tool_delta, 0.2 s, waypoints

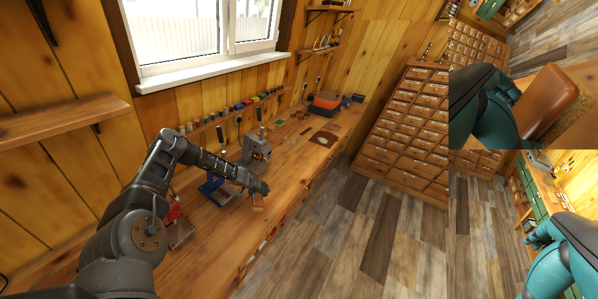R 356 236 15, 0 100 0, 98 0 17, 96, tips 15 -12 123, 21 106 124, 4 106 125, -13 107 122. L 176 753 607, 3 93 37, -100 0 7, 49, tips 16 -14 124, 20 -78 125, 3 -78 125, -13 -78 122. Base. Head 80 37. Camera 863, 0 60 80, 100 0 0

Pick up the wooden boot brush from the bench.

R500500500 L480501446496499491485t500467492i500518496m500511497r500504499 E500500
